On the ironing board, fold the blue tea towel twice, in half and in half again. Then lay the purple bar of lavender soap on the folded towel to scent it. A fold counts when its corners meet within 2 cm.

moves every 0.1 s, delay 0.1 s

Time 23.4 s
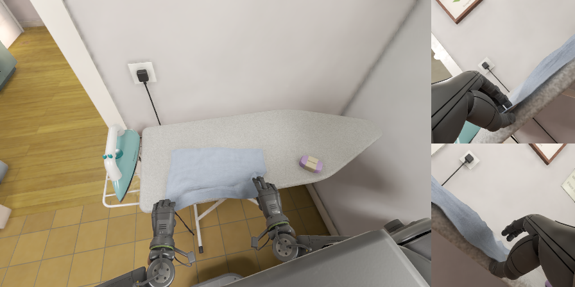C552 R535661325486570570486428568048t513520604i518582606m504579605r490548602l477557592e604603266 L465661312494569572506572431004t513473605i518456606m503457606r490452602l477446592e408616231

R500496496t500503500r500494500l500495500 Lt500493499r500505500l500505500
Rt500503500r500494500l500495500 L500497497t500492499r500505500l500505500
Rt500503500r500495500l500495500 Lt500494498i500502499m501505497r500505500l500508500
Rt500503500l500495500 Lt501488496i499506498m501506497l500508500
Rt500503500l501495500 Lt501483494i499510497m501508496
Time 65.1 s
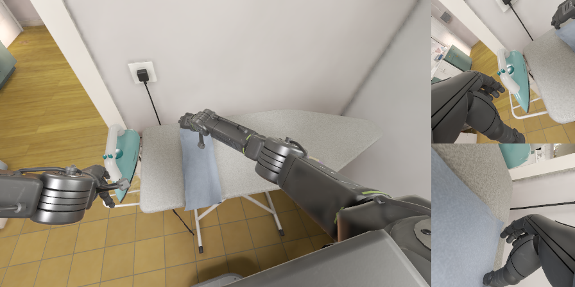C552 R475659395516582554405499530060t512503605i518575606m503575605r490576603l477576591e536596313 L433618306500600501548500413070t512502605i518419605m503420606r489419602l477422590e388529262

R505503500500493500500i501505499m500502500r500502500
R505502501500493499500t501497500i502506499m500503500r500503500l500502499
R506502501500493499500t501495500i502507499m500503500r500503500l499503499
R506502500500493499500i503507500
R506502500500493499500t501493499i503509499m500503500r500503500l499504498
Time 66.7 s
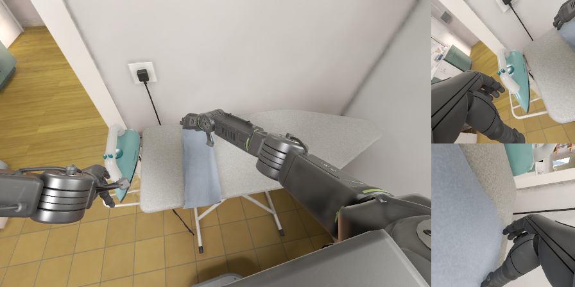C552 R477660397507582556401499515078t512493604i517585605m503583605r490584603l477583589e537595315 L433618306500600501548500413070t512502605i518419605m503420606r489419602l477422590e388529262

R502486498t503500500e514494506
R504477497i503501500
R507471495t499502500i499499501
R515469491i497497501
R521470489t498501500
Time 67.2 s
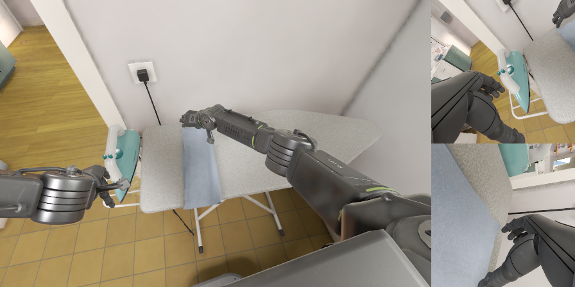C552 R478655396508582556401499515078t515494605i521586605m503583605r490584603l477583589e544593316 L433618305500600500548500412070t512502605i518419605m503420606r489419602l477422590e389529262

R523476489
R520482490
R513489493
hold
R503497497
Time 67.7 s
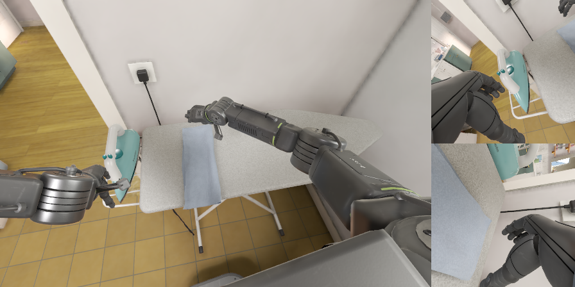C552 R485647393508582556401499515076t513495604i518584605m503583605r490584603l477583589e557592317 L433618306500600501548500413070t512502605i518419605m503420606r489419602l477422590e388529262

hold
hold
R501499499
R501499497500501501500t500503500i500497500m501498500r500499499l500499501
R501498489499504503500t500504501i500498501r500497499
R501497478498508505500t500509501i499496501m500497500r500498500
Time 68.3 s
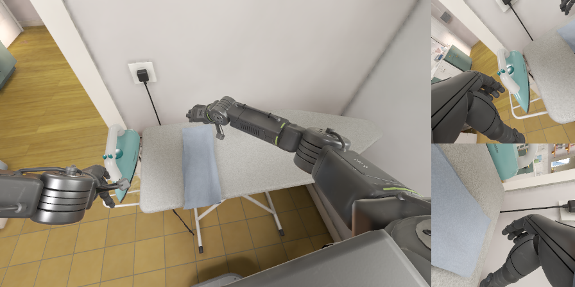C552 R486646393508582556401499515075t513496605i518583605m503583605r490583602l477583589e559592317 L433618306500600501548500413070t512502605i518419605m503420606r489419602l477422590e388529262

R502495464497513508500t500501500i500499500m500499500
R502493454497517510500t500505500i500497500m500498500
R504492447497520511500t500497499i500502499m500500501
R504491445496522512500i500501499
R504492445496523513500m500501500
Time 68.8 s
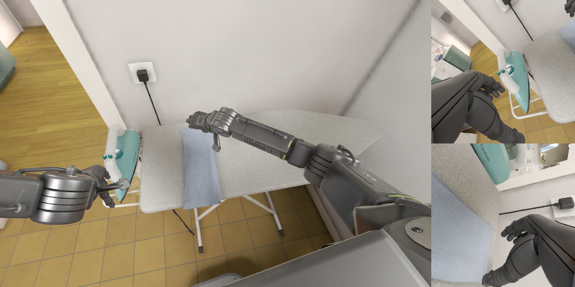C552 R486645380508585552405491531065t513502605i518579606m503580605r490581602l477581589e566600309 L433618305500600500548500412070t512502605i518419605m503420606r489419602l477422590e388529262

R503492445496523513500
R503494445496522513500t500499500
R503495444496522512500
R503498444496522512500
R502500444496522512500
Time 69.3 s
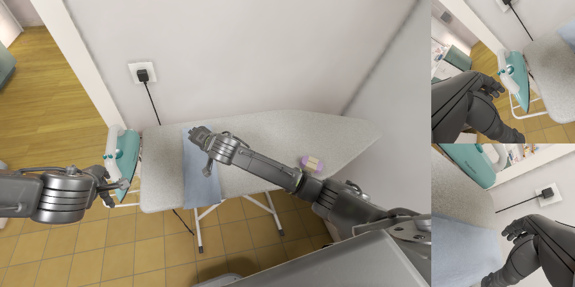C552 R488642358508590544422478558070t513498604i518580605m503581605r490581602l477581589e571613294 L433618306500600500548500413070t512502605i518419605m503420606r489419602l477422590e388529262

R501503444496522513500
R500505443496522513500e490523449
R500507443496523512500e488520448
R499508443496522512500e483519439
R499509444496522512500e477518427
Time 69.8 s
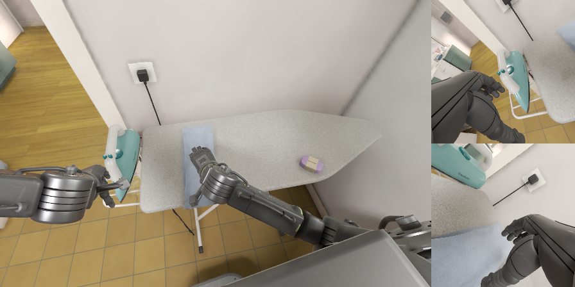C552 R488643337504593537447470579070t513498605i518580605m503581605r490581602l477581589e569623274 L433618306500600500548500413070t512502605i518419605m503420606r489419602l477422590e388529262

R499510444495522512500e475513422
R500513448495522512500
R500515454497521512500
R501518464503515510500
R501520473511509507500
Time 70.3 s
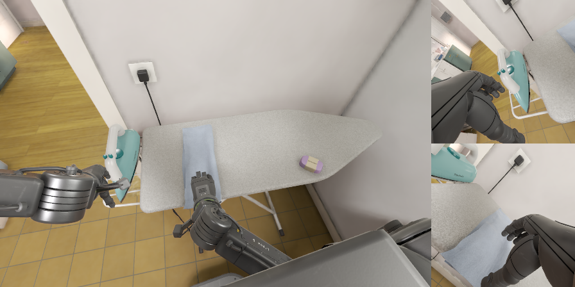C552 R488648316498595531478469593070t513498605i518580605m503581605r490581602l477581589e561627247 L433618306500600501548500413070t512502605i518419605m503420606r489419602l477422590e388529263

R502521480518504505500
R501524484522502504500
R501526487524500503500
R500527490525499503500
R501527492524499503500
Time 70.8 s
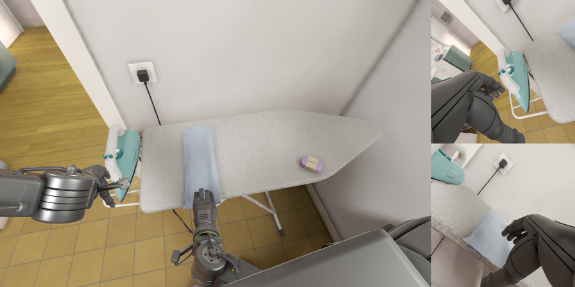C552 R488656309494586551489449585070t513498605i518580605m503581605r490581602l477581589e564626237 L433618306500600501548500413070t512502605i518419605m503420606r489419602l477422590e388530263

R501524494521499503500
R501517496515499503500
hold
hold
R501500499
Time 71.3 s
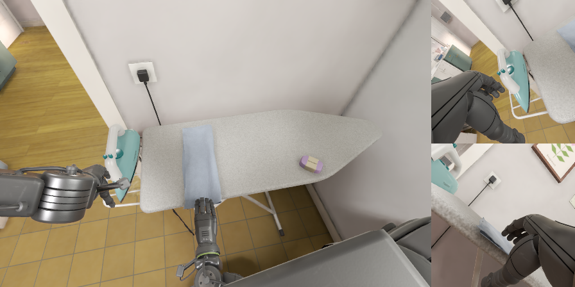C552 R488664307491570571491429569070t513498605i518580605m503581605r490581602l477581589e564626240 L433618306500600501548500413070t512502605i518419605m503420606r489419602l477422590e388529263

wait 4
R500500500
hold
hold
hold
R500500507
R499500515
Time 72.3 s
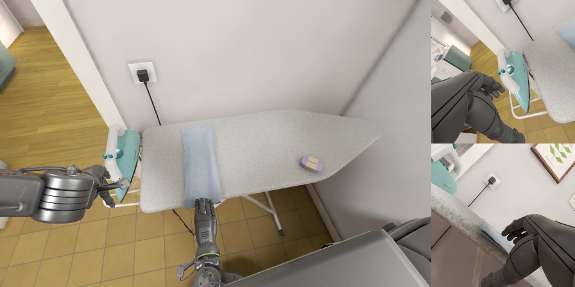C552 R488665308491569571491428569070t513498605i518580605m503581605r490581602l477581589e564626240 L433618306500600501548500413070t512502605i518419605m503420606r489419602l477422590e388530263

R498500523
R497501527
R497501526
R498500523t500503500i500496500m500497500r500498500
R499499514t500505500i500494500m500495500r500496500l500498501
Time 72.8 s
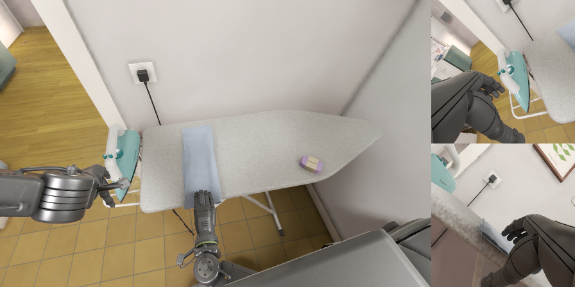C552 R487665316491569571491428569070t513498605i518580605m503581605r490581602l477581589e561627245 L433618306500600501548500413070t512502605i518419605m503420606r489419602l477422590e388530263

R500498506i500494500m500495500r500496500
R501497500t500505500i500494500m500495500r500496500l500498501
R501497498t500505500i500494500m500495500r500496500l500496502
R501497497i500494500m500495500r500496500l500496502
R501497497t500504500i500494500m500495500r500496500l500496501
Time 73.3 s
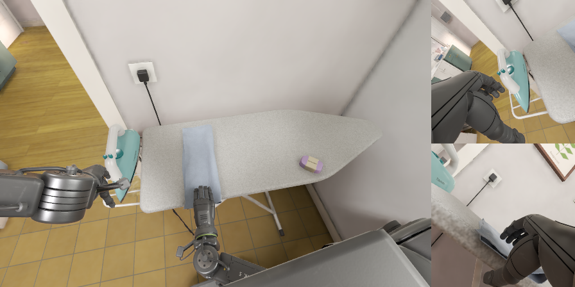C552 R486664319490570571491428569055t513505605i518571605m504574605r490576602l476579590e561627246 L433618306500600501548500413070t512502605i518419605m503420606r489419602l477422590e388530263

R501497497t500504500i500495500m500495500r500495500l500495501
R501497498t500504500i500495500m500495500r500495500l500496500
R501497498t500504500i500495500m500495500r500495500l500499499
R501497498t500504500i500496500m500495500r500495500l500501499
R501497497t500504500i500496500m500495500r500495500l499502498
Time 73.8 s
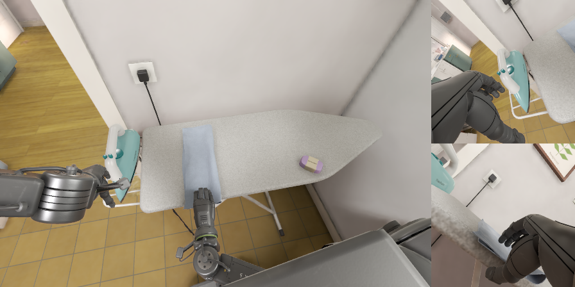C552 R486664318491570571491428569041t513511605i518563605m504566605r490568602l477569593e561627246 L433618306500600501548500413070t512502605i518419605m503420606r489419602l477422590e388529263

R501497497t500504500i500496500m500495500r500495500
R501497497t500504500i500496500m500495500r500495500
R501497498t500504500i500496500m500495500r500495500l500498499
R501496499t500505500i500496500m500495500r500494500l500495500
Rt500505500i500496500m500495500r500495500l500494500
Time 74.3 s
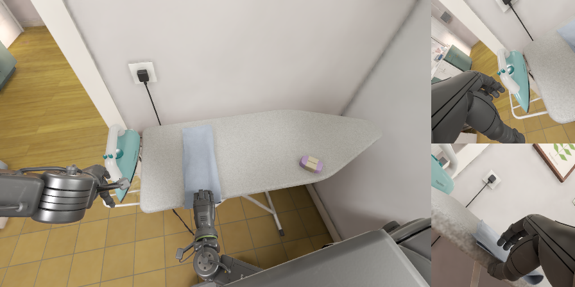C552 R486663318491570571491428569028t513517605i518557605m504558605r490561602l477569591e562627245 L433618306500600501548500413070t512502605i518419605m503420606r489419602l477422590e388530263

R501497499t500505500i500496500m500495500r500494500l500494500
R501497499t500505500i500496500m500495500r500494500l500494500
R501497499t500505500i500496500m500495500r500494500l500494500
R501497499t500505500i500496500m500495500r500494500l500495500
R501497499t500505500i500496500m500495500r500494500l500495500
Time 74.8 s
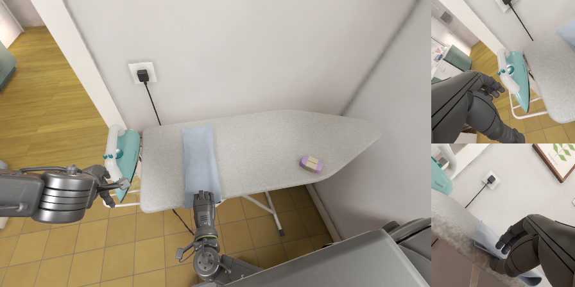C552 R486661317491569571491428569014t513524605i518551605m504550605r490552602l477560592e562627245 L433618306500600501548500413070t512502605i518419605m503420606r489419602l477422590e388529263

R501497499t499505500i500495500m500495500r500494500l500495500
R501497500t500501500i500495500m500495500r500494500l500495500
R501497500i500495500m500494500r500494499l500495500
R501497500t500500499i500495499m500494499r500494499l500495500
Ri500495499l500495500
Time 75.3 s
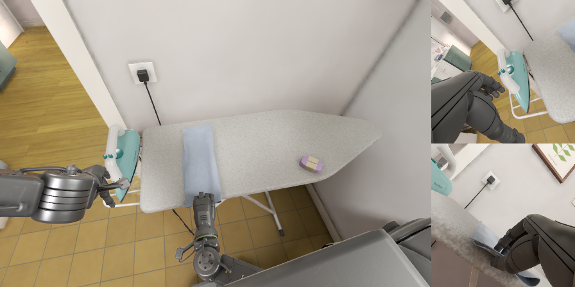C552 R487661317491570571491428569005t513526605i518544606m504543606r490542602l476552592e562627245 L433618306500600501548500413070t512502605i518419605m503420606r489419602l477422590e388530263

Rt500505499i500499500m500500499l501494500
Rt500511498i500498499m500499499l501491500
Rt501511497
Rt501512497i499496498m500497499
Rt501512496i499495498
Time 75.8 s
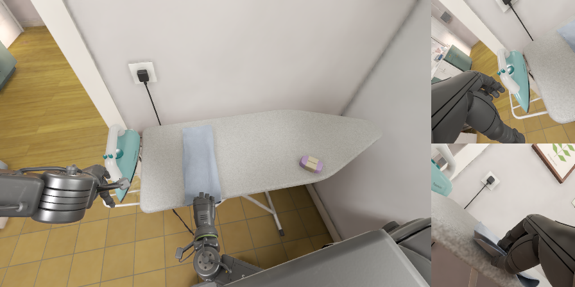C552 R487660317490569571491428569001t513527605i518542605m503541605r490539602l477541592e562627244 L433618306500600501548500413070t512502605i518419605m503420606r489419602l477422590e388530263

Rt501513496i499494498r500499500
R501499500499500500500t501514495m501496498
R500493504496500499500t501516495i500493497
R500487510491500499500t502517495i500492497m500495498e499501502
R499479515487500498500t502517494e499501508
R498474519485500498500t501513496i499496498m500496498e499502517
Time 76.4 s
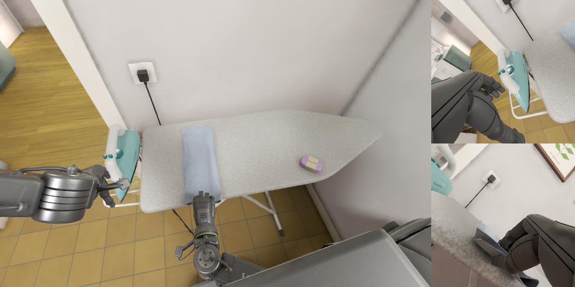C552 R487659318491572569490431572001t513527605i518541605m504540605r489538602l477540592e562627244 L433618306500600501548500413070t512502605i518419605m503420606r489419602l477422590e388530263

R497475518485499498500t501514496i498494498m501495498e497502518
R497478515487499499500t501516495i498493497m501494498e495502515
R499485509t501517495i499492497
Rt502518494
R501496500498500500500t502519493i500491496m501494497
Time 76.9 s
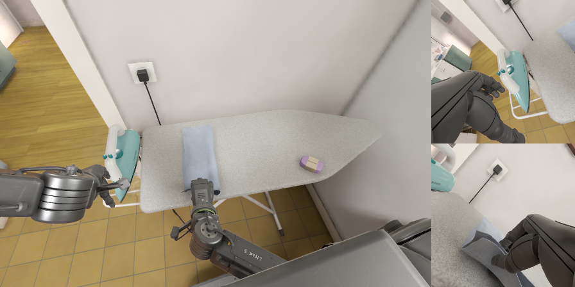C552 R485651324493584554489445583000t512528605i517541605m503540606r490538602l477540592e561628249 L433618306500600500548500413070t512502605i518419605m503420606r489419602l477422590e388529262

Rt502520493i499491496
hold
R500500500
hold
hold
hold
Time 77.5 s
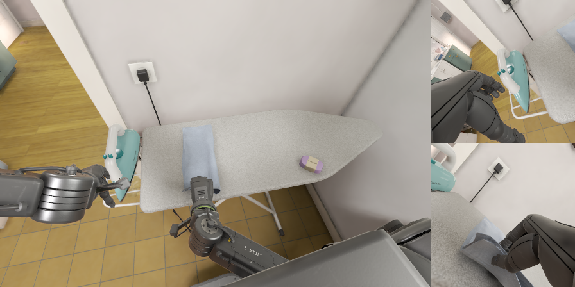C552 R485650325493585553488447584000t512528605i516541605m504540606r490538602l477540592e561628250 L433618306500600501548500413070t512502605i518419605m503420606r489419602l477422590e388529262

R501493507497500501500
R500486516494499503500
R499477527490497505500
R498471534487496507500
R498469540485495507500e492498543
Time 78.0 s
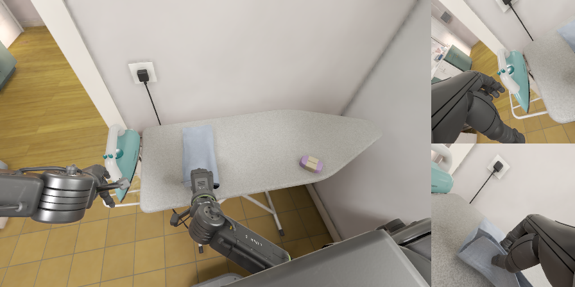C552 R485646330490588547489452587000t512528605i516541605m504540606r490538602l477540592e560628253 L433618306500600501548500413070t512502605i518419605m503420606r489419602l477422590e388529263

R497470543484495507500e490495549
R496473547482496506500e485492554
R496479549481498505500e480489556
R495485551480499503500e479484560
R494492552480499502500e484477565
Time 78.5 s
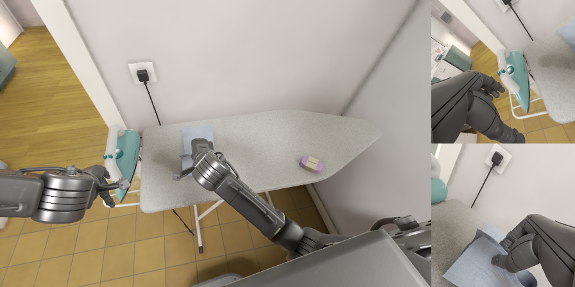C552 R483637347481595524488473596000t512528605i516541605m504540606r490538602l477540592e555626271 L433618306500600501548500413070t512502605i518419605m503420606r489419602l477422590e388529262

R494498552481499501500e491470567
R495505552482499501500e491467562
R496512551484500500500e491465556
R497517549485500499500e486465549
R497521546486501499500e484464545
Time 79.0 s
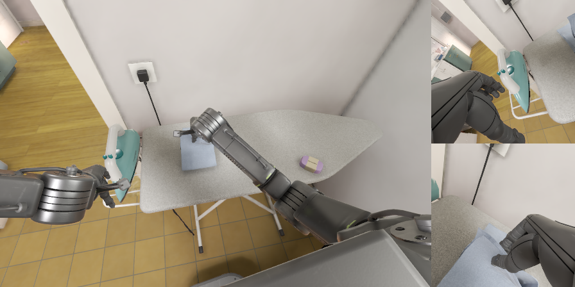C552 R480638366480598500486498599000t512528605i516541605m504540606r490538602l477540592e550616294 L433618306500600501548500413070t512502605i518419605m503420606r489419602l477422590e388529262

R497523542487501499500e482463541
R498523536490501499500e483466534
R499522529493501499500e481472525
R500521524495500499500
R500521521496500499500
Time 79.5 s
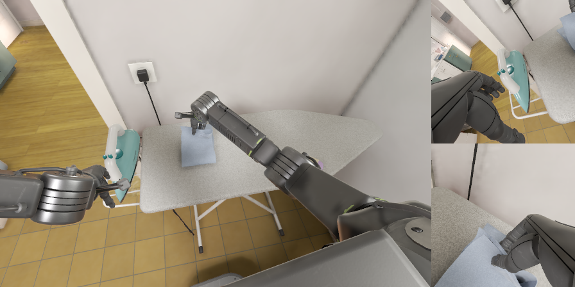C552 R478647381482597484487514598000t512528605i516541605m504540606r490538602l477540592e544602309 L433618305500600500548500413070t512502605i518419605m503420606r489419602l477422590e388529262

R499522519497500500500
R499522518497500500500
R499521516497500500500
R499518513
R500511507499501499500
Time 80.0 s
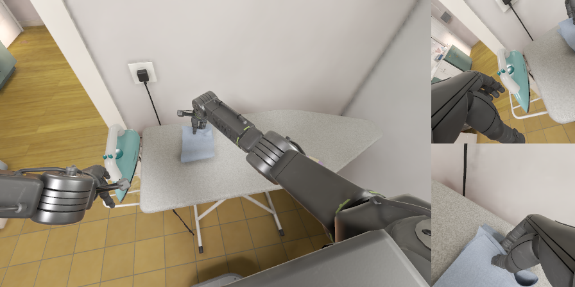C552 R478655388482596479487519597000t512528605i516541605m504540606r490538602l477540592e532594314 L433618306500600501548500413070t512502605i518419605m503420606r489419602l477422590e388529262

hold
R502502499
R502501498500500500500
R502500498
hold
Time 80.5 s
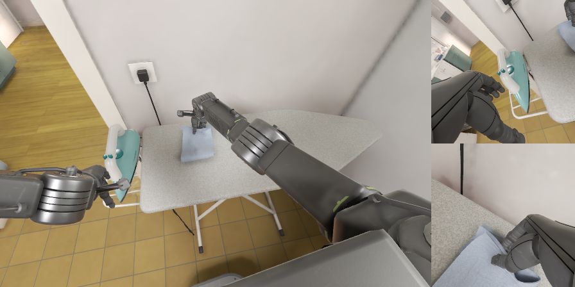C552 R477658391483596478487520597000t513528605i516542605m504540606r490538602l477540592e524586316 L433618306500600501548500413070t512502605i518419605m503420606r489419602l477422590e388529262

hold
R500498500503500503500
R499496502505500505500
R499496504507501508500
R498497504508501508500
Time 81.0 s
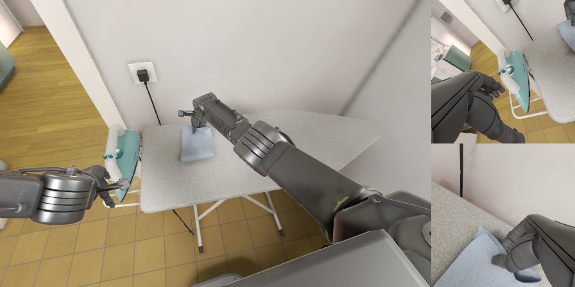C552 R477657392480596481487517598000t513528605i516542605m504540606r490538602l477540592e525588315 L433618306500600501548500413070t512502605i518419605m503420606r489419602l477422590e389529262

R499498503506501507500
hold
hold
hold
hold
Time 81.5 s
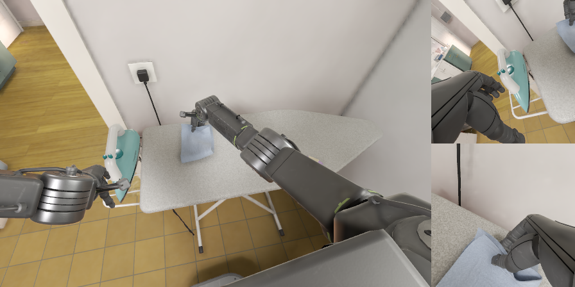C552 R476657393473595487487510599000t512529605i516542605m504540606r490538602l477540592e529592314 L433618306500600501548500413070t512502605i518419605m503420606r489419602l477422590e388529262

hold
hold
hold
R502498497
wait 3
R501499498
hold
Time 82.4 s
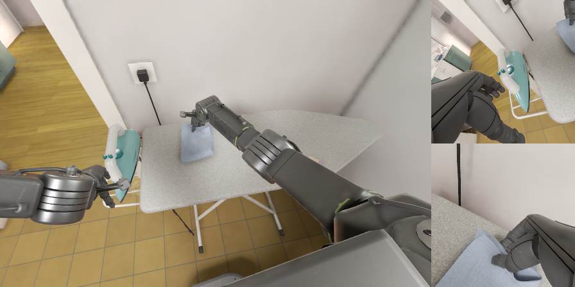C552 R476657393473595487487510599000t513529605i516542605m504540606r490538602l477540592e530593314 L433618306500600501548500413070t512502605i518419605m503420606r489419602l477422590e388529262

hold
Rt502516494i501492497m500496497r500502500l499502500
R501500498t501506497i502502500m499506499r499509501l498507501
Rt500495499i501513500m499513499r499517501l498519501
Rt499490500i500517500m500516500r499518500l500519500
Rt499488500i500515499m500515500r501512499
Rt500493500i500508500m500509500r501507499l502506499
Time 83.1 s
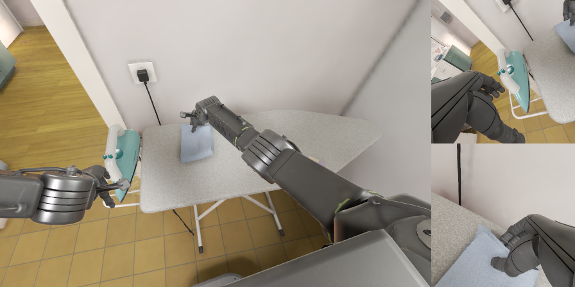C552 R476657393473595487487510599019t513523604i518555606m503554605r489555603l476558592e530593314 L433618305500600500548500413070t512502605i518419605m503420606r489419602l477422590e388529262

Ri500502500
Rm500501500
hold
R501498498
R501497498
hold
R501497498
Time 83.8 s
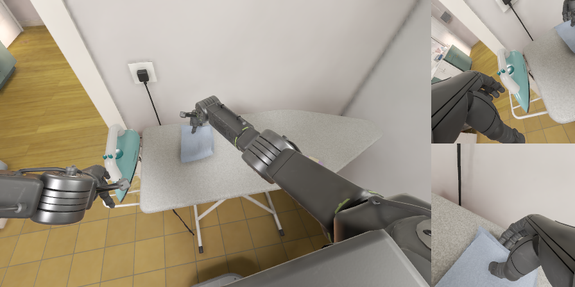C552 R476657393473595487487510599029t513518604i518560605m503560605r490560602l477561592e530593314 L433618305500600501548500413070t512502605i518419605m503420606r489419602l477422590e388529262

hold
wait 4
R501495504503500500500
R500491510506500501500t500497500i500503500m500503500r500504500l500504500
R499486515509500501500t500492500i500509500m500509500r500509500l500509500
R499481515511500501500t500486500i500514500m500514500r500514500l500512500
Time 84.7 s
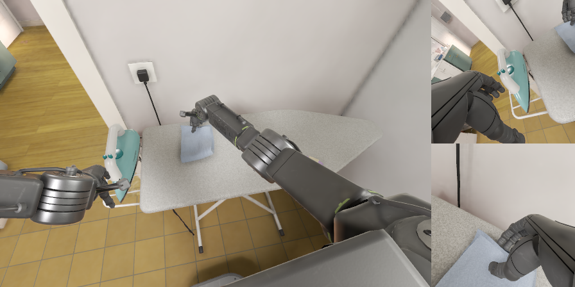C552 R476656394473595488487509599029t513518604i518560605m503560605r490560602l477562592e530592314 L433618305500600501548500413070t512502605i518419605m503420606r489419602l477422590e388529262

R500474509513500502500t500483500i500517500m500516500r500516500l500513499
R501466502514500502500t500486500i500513500m500513500r500513500l500510498
R502466495513500502500r500508500l500507497
R502469492511500502500
R502479493
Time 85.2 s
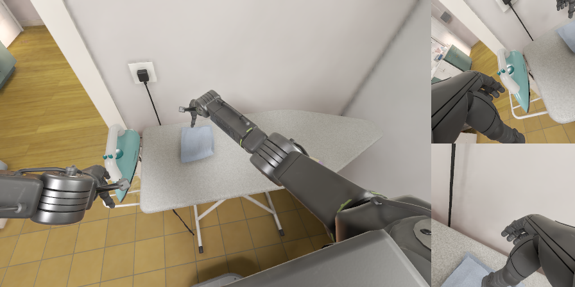C552 R475646399471596504487491599070t513498604i518581606m503580605r489581602l477580590e536596313 L433618305500600500548500412070t512502605i518419605m503420606r489419602l477422590e388529262

R501488495504500501500l500501500
Rl500499501
Rl500500501
hold
hold
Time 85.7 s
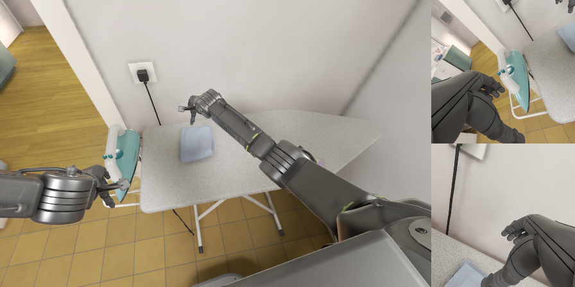C552 R475641398470595511487485598072t512497604i518581606m503581605r489582602l477581589e541599312 L433618306500600500548500413070t512502605i518419605m503420606r489419602l477422590e388529262

R510500495500501499500
R521500490499503499500l500502499
R537500484498506498500e534514491
R550500479497508497500e545516487
R560501474497510496500e551516483
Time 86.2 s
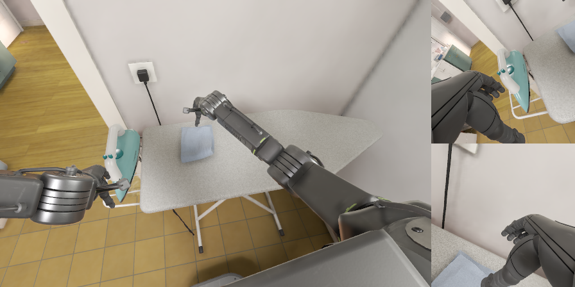C552 R482641395471595511490486599072t512497604i518581606m503581605r489582602l477581590e546602310 L433618305500600500548500412070t512502605i518419605m503420606r489419602l477422590e389529262

R565501472497511495500
R567501471496511495500
R568501471496511495500
R568502471496511495500
R568501471496511495500
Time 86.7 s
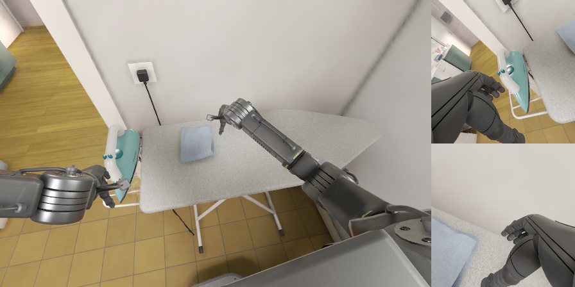C552 R507642385478597510504490599072t512497604i518581606m503581605r489582602l477581590e566608302 L433618306500600501548500412070t512502605i518419605m503420606r489419602l477422590e388529262

R568501471496511495500
R568501471496511495500
R568501471496511495500e548489475
R568501471496512495500e547485474
R567501472496512495500
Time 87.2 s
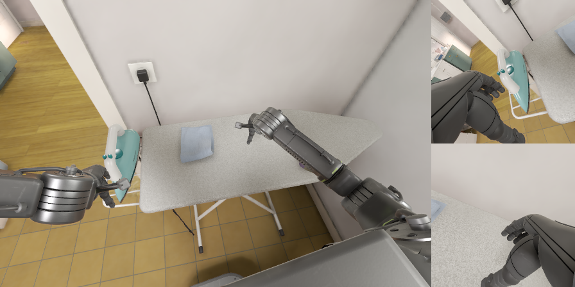C552 R531643375485599508517494598072t512497604i518581606m503581605r489582602l477581590e585607292 L433618306500600500548500412070t512502605i518419605m503420606r489419602l477422590e388529262

R567501472496512495500
R567502472496511495500
R568502471496511495500
R568501471496511495500
R567501471496511495500
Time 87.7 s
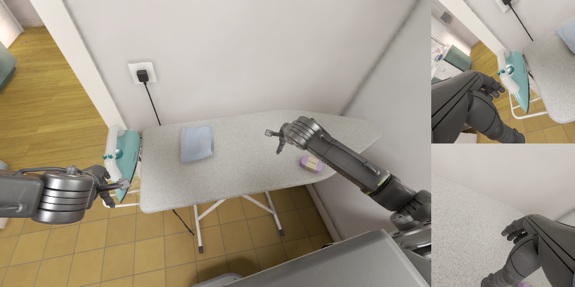C552 R560644364493600505533498594072t512497604i518581606m503581605r489582602l477581590e602599281 L433618306500600500548500412070t512502605i518419605m503420606r489419602l477422590e388530262

R565501473496511495500e534463477
R560501475497511496500e530461481
R550500479497509496500e523467485
R536499484498507497500e515476490
R522499490
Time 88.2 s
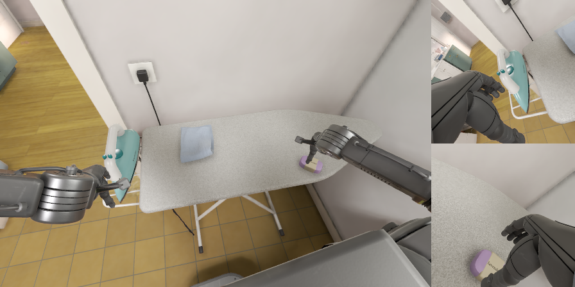C552 R584644354498600501546500589072t512497604i518581606m503581605r489582602l477581590e616585272 L433618306500600500548500413070t512502605i518419605m503420606r489419602l477422590e388529262

hold
hold
hold
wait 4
R498499499
hold
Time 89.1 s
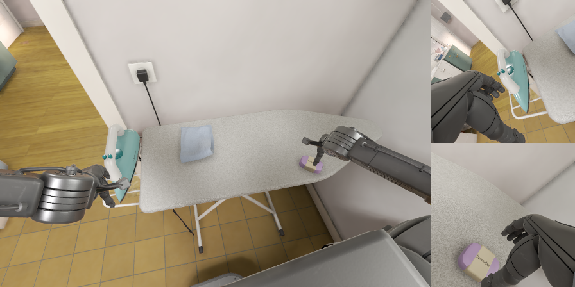C552 R588644353500600500548500588072t512497604i518581606m503581605r489582602l477581590e618581270 L433618306500600500548500413070t512502605i518419605m503420606r489419602l477422590e388529262

hold
hold
hold
R500507498
R500515498
R500523499
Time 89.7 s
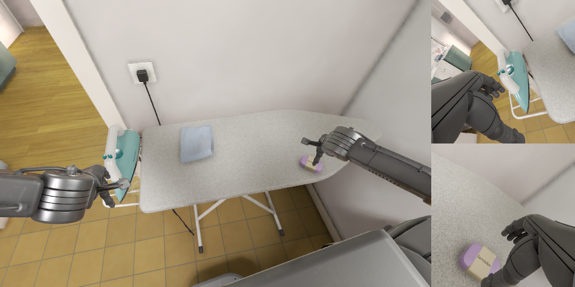C552 R588645353500600500548500588072t512497604i518581606m503581605r489582602l477581590e618582270 L433618306500600500548500413070t512502605i518419605m503420606r489419602l477422590e388529262

R500527499
R499526499
R499525498
R499521498
R500518498
